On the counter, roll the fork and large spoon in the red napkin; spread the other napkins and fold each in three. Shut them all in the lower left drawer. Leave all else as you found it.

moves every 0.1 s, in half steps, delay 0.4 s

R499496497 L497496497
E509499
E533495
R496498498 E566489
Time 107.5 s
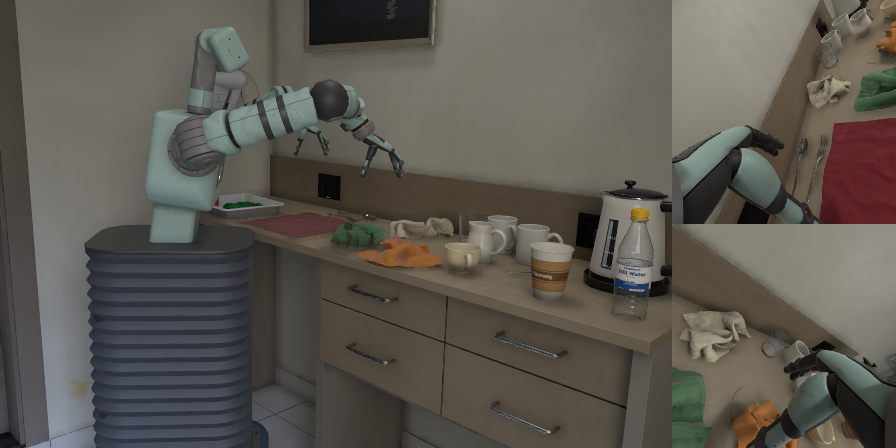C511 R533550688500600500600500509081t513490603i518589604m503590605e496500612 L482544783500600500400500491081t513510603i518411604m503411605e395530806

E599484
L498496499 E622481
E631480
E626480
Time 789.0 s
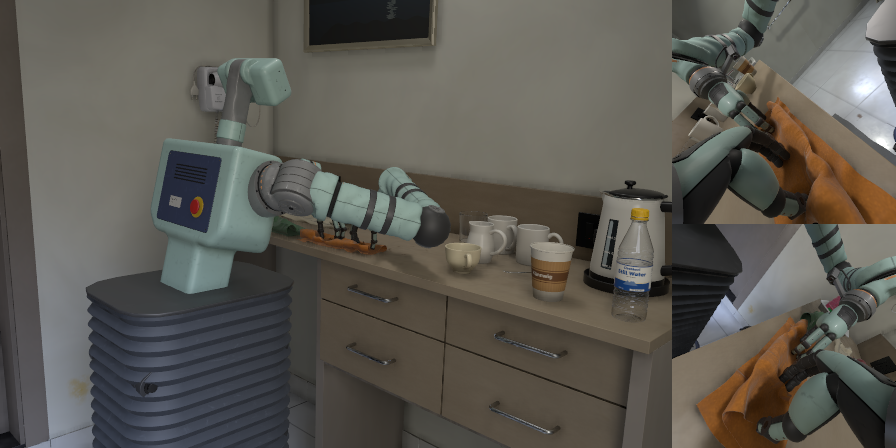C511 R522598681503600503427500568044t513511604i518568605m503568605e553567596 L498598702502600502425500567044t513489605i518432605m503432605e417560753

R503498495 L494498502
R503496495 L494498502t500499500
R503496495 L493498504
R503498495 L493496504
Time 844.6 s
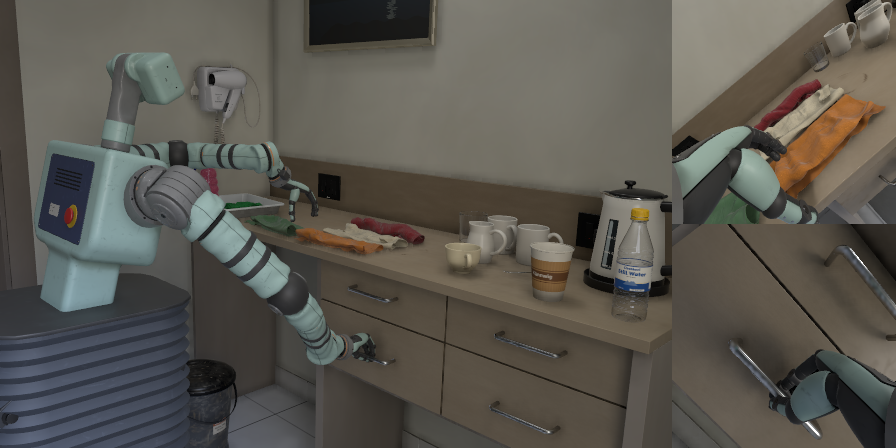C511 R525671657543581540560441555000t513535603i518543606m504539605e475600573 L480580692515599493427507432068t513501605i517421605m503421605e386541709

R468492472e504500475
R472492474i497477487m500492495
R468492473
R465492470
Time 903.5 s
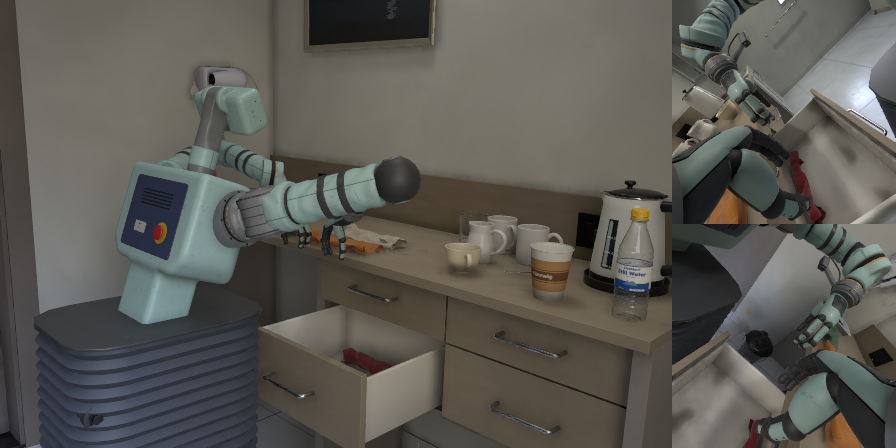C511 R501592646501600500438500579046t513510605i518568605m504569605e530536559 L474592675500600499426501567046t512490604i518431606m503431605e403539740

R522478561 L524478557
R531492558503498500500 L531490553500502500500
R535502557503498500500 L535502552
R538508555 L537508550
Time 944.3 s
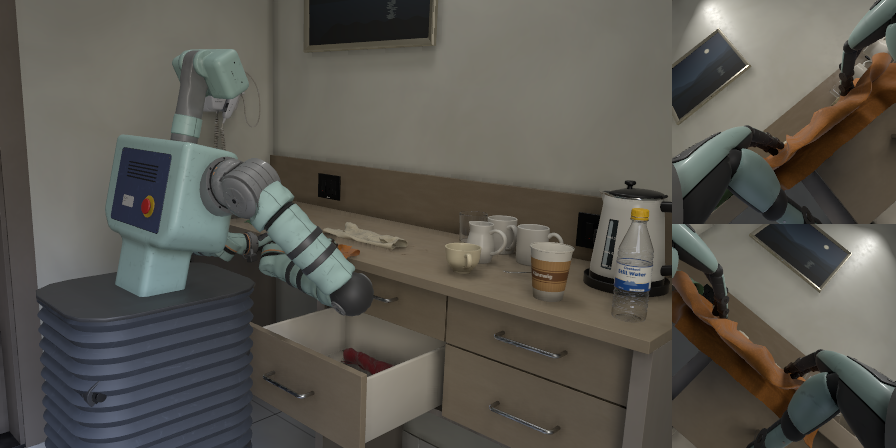C511 R494608666542567561550427546081t512490603i518589604m503590605e509598569 L470608691565567536450573454081t513510603i518411604m504410605e375600715

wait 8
R500498500 L500498500
R501498501 L501498501e507492507
R505498503 L504496504e508492509
R507498505 L505496506
R505496506 L505498506
R505496506 L505498506
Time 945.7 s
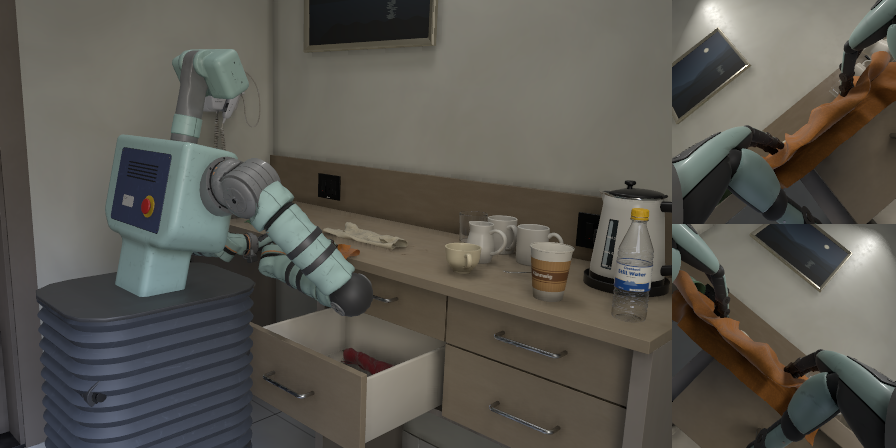C511 R494608666542567561550427546081t512490603i518589604m503590605e509598569 L471608691565567536450573454081t513511603i518411604m504410605e375600715

R505498506 L505496506
R505498506 L507496505
R505496506e508492509 L507498505
R507496505 L505498506
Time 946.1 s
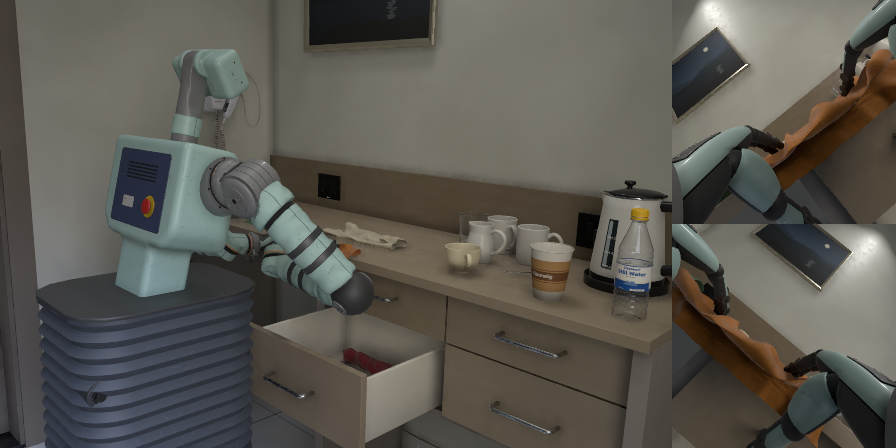C511 R495608667542567561550427546081t512490603i518589604m503590605e510598569 L472608693565567536450573454081t513511603i518411604m504410605e376599716

R505498503 L504498504
R503498503 L503496503
hold
hold
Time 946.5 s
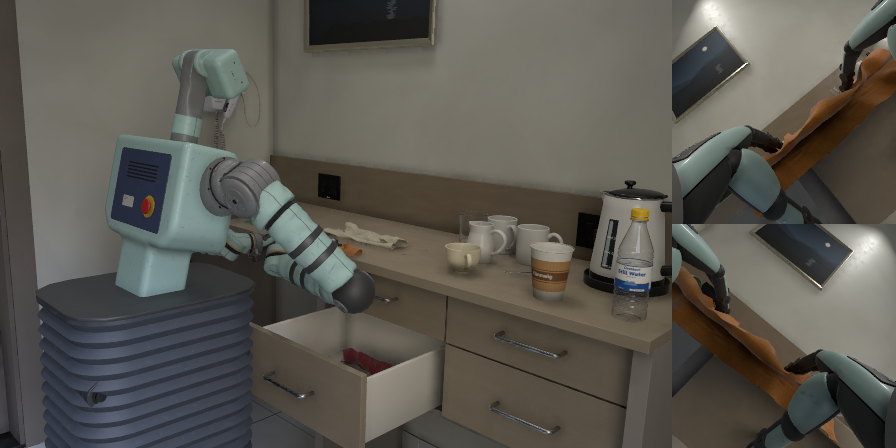C511 R497608669542567562550427546081t512490603i518589604m503590605e511596571 L474608694565567536450573454081t513511603i518411604m504410605e377598717

L499498499
hold
hold
hold
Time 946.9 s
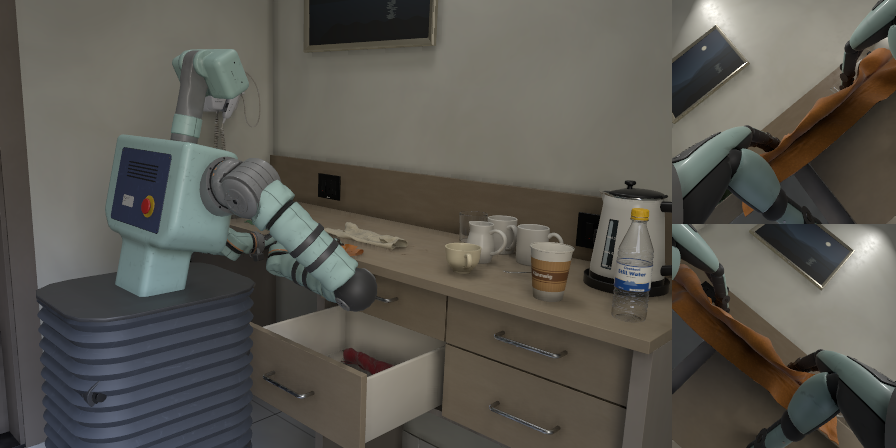C511 R498608670542567561550427546081t512490603i518589604m503590605e512596571 L474608695565567536450573454081t513511603i518411604m504410605e377598717

hold
hold
hold
hold
hold
Lm499501500
hold
hold
hold
Lm500501501
hold
hold
hold
Lm501501500
hold
hold
hold
hold
hold
Lm500501500
hold
hold
hold
hold
hold
Lm499501500
hold
hold
hold
hold
hold
Lm500501500
hold
hold
hold
Lm501501500
hold
hold
hold
hold
Lm500501501
hold
hold
hold
Lm499501500
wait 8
Lm500501500
hold
hold
hold
hold
hold
hold
R500496500501500499500t500507501i500497501m500497500 L500496500501500499500t500492502i500507501m500503500
R500494500503500497500t500513501i500492501m500491500 L500494500503500497500t500486502i500512501m500509500
R500492500503500497500t500516501i500489501m500488500 L500494500503500497500t500483501i500515501m500512500
R501492501503500497500t500513500i500488500m500488500 L501494501503500497500t500487500i500514500m500512500
R501494501503500497500t500510500i500489500m500488500 L501496501502500496500t500490499i500513500m500512500
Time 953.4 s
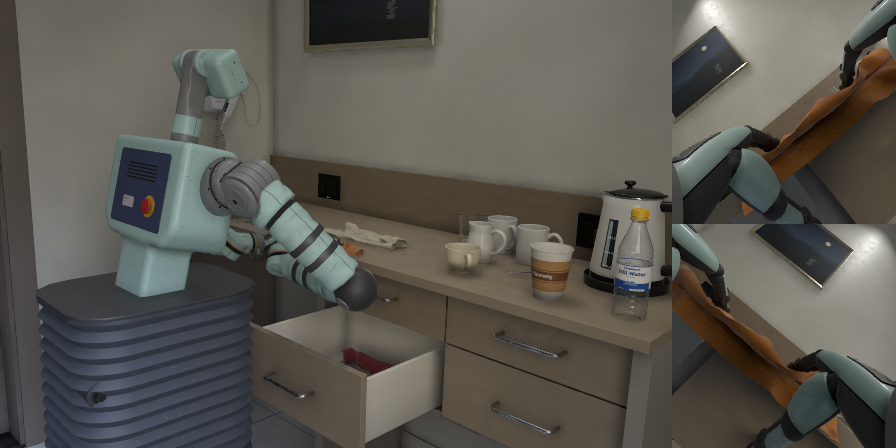C511 R498608670542567561550427546081t512490603i518589604m503590605e512596571 L474608695565567536450573454081t513511603i518411604m503410605e377598717

R501496501503500497500i500488500m500488500 L500496500502500496500t500495500i500501500m500512500
R501496501502500496500t500504500i500494500m500489500 L500498500503500497500t500495500i500504500m500502500
R501496501502500496500i500495500m500501500 L501498501503500497500t500492500i500506501m500502500
R501498501503500497500t500504500i500499500m500500499 L501496501503500497500t500499500m500499500
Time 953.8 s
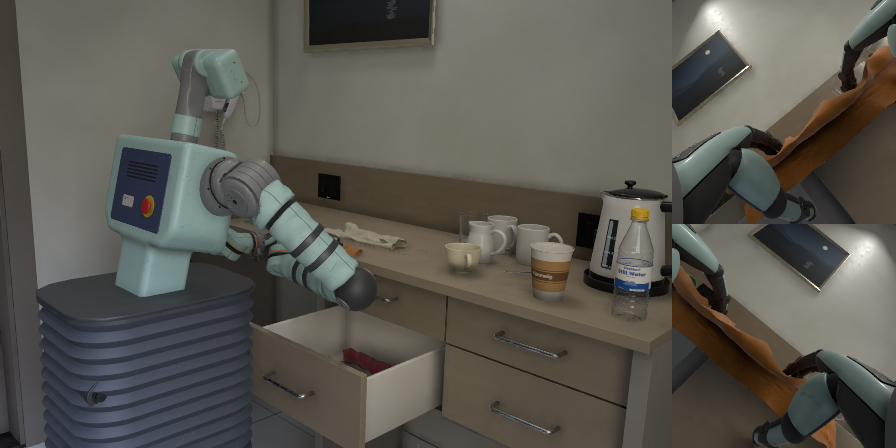C511 R498607670543564563548424544060t512506604i518578605m503580605e512596571 L475607696567564538452576456059t513493604i518423605m503420605e378598718

R501496501503500497500t501509499i500496500m500499499 L500494500503500497500i500502500m500501500
R500494500503500497500t501513498i500493500m500496500 L500496500t500496500i499505500m500503500
R500494500503500497500t501512498i500492500m500495500 L501494501503500497500t501490499i499507500m500505500
R501494499503500495500t500510498i500492499m500495500 L501492501504500496500t501488499i499508500
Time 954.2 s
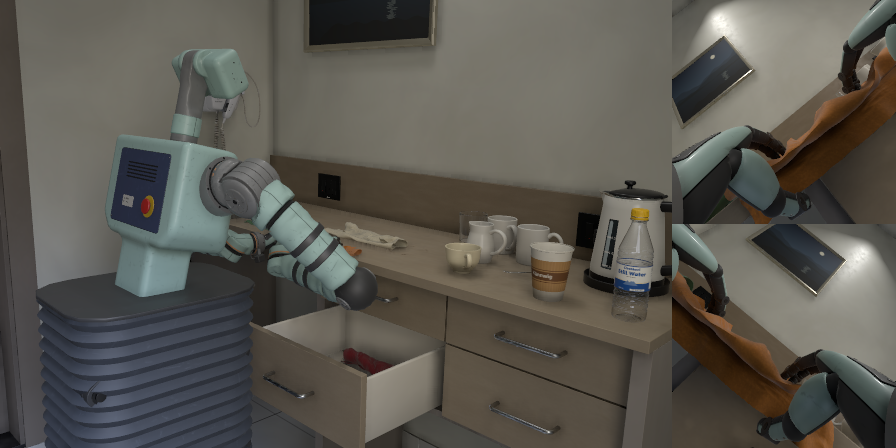C511 R499606671545562565546422542050t512511604i518573605m503575605e512596571 L475606696568561540455578457048t513486604i518427605m503424605e378598718

R501494501t500504500i500494500m500496500 L500494500t501489498i500508499m500505499
R501494501503500497500t500500501m500497500 L500494500502500496500t500495499m500505500
R501494501503500497500t500500501i500498500 L500494500502500496500t500499500
Rt500500501 Li500502500e505492506
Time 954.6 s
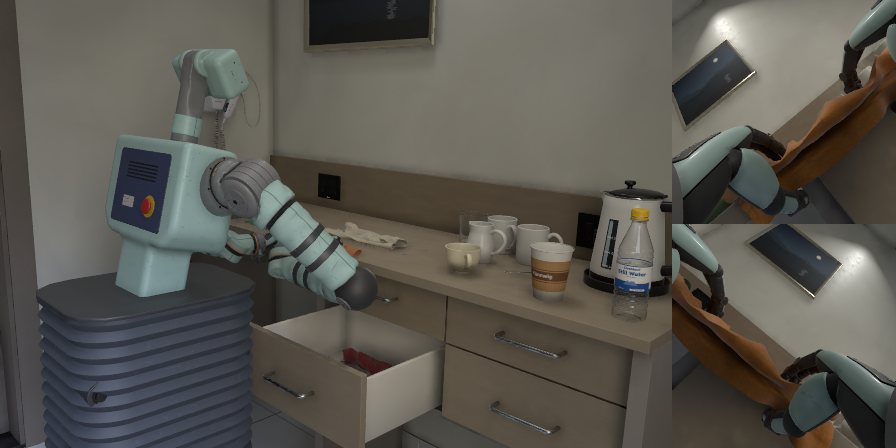C511 R499605671546560566545420541036t513522603i518569605m503572605e512596572 L476605696569559541456580459043t513484604i518431605m503426605e378598718

R501496501501500499500 L500496500501500499500t499500500
R500494500t500501500 L500494500
R499492499 L499492499
R497490497501500499500i500501500 L497490497501500499500t500499500
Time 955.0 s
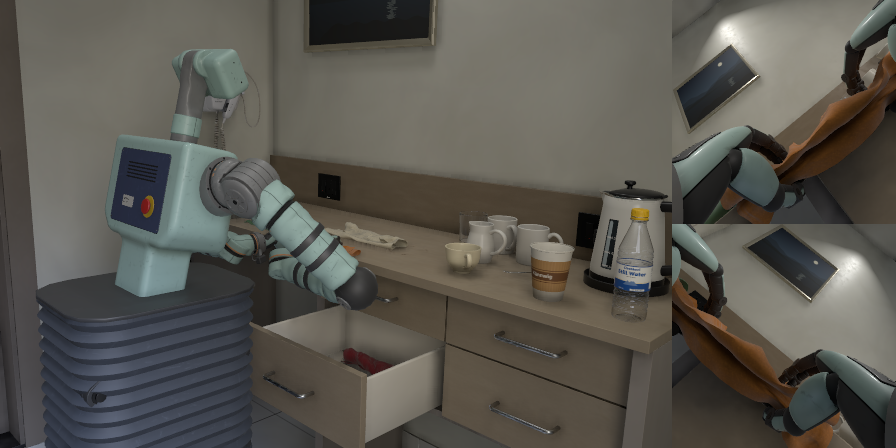C511 R500604671548557567542418539032t513521604i518564605m503568605e512596572 L476604697571557542458582460031t513478604i518437605m504432605e378598718

R496488496t500502499 L495488497t500499500i500499500
R495486497501500499500e504496504 L495486497501500499500
R495486497t500501500e505496506 L496486496
R496486496t499492500i500501500m500498500 L496486496t500501500
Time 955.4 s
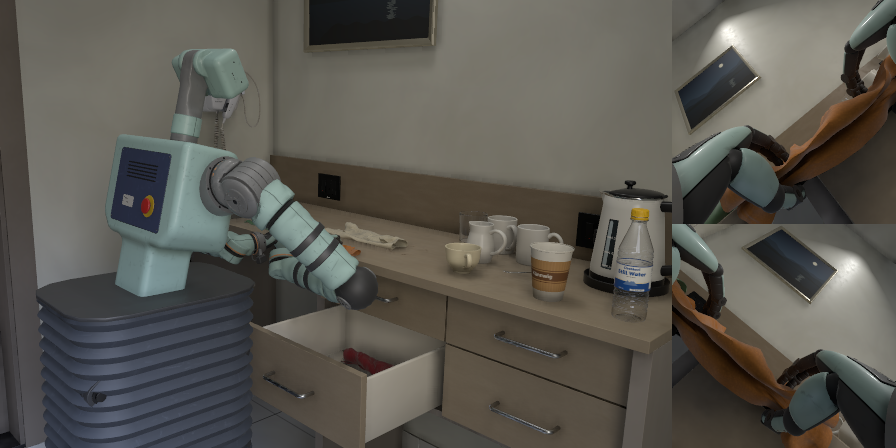C511 R500604671548556567542418539035t513519605i518564605m503568605e512596572 L476604697571556542458582461033t513480604i518437605m504433605e379597718

R496486496t499491500i500503500m500500501 L497486497t500507500i500498500m500502500
R497486497 L497486497t500509500i500496500m500499500
R497486497t500496500 L496486498m500499500
R497488497 L496488498
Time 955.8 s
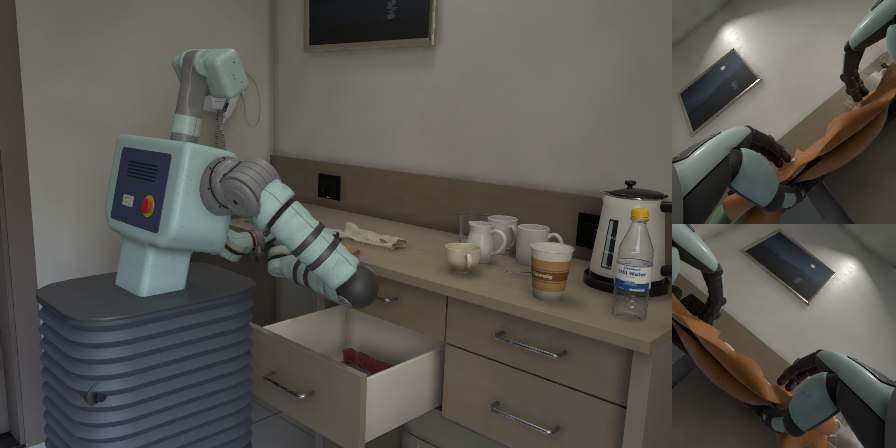C511 R499601671548555568541417538033t513520604i518565605m503568605e513595572 L475602696571555543459583462032t513479604i518437605m504433605e379597719

R497492497 L497492497
R499494499
L499496499
hold
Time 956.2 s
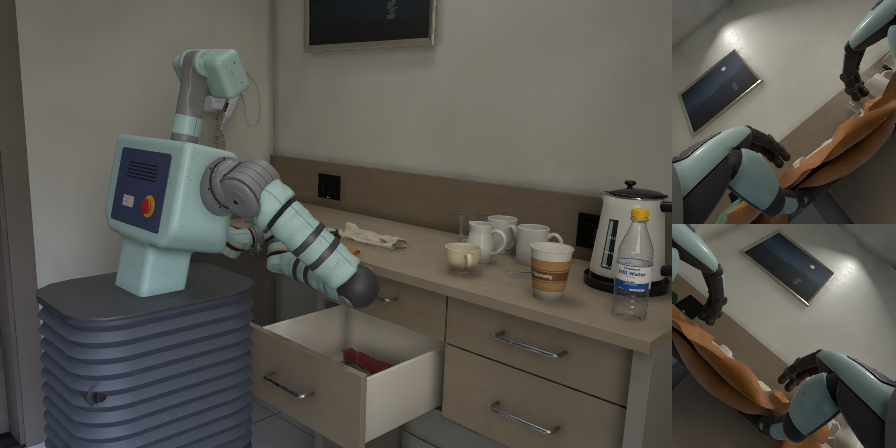C511 R498599670548555568541417538043t512512604i518568605m503568606e513595572 L475599696572555543459583462042t513487604i518433605m504433605e379597719

hold
R499498499t500503500i500497500m500496499 L499498499t500497500i500502500m500503500
R497500497t500506500i500495500m500494499 L499500499t500494500i500505500m500505500
R496502498 L497502497
R496502498t500505500i500495500m500495500 L497502497499500501500i500505500m500505500
